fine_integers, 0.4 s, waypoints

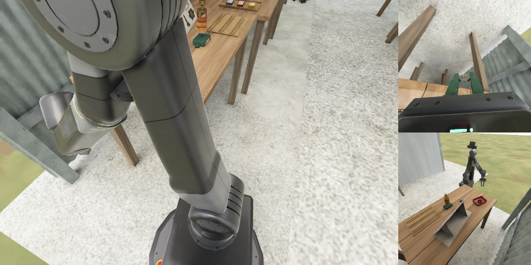R 248 424 828, 51 23 -83, -42 91 0, 25. Base. Head 11 51. Camera -96 17 1303, 62 12 -78, 20 -98 0
24825,42445,82755,-5468,24924,1624,2521,0,0,0,2004,8914

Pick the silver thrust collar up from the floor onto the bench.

26462,37336,94784,-4455,22717,1985,45,0,4,0,2006,8914
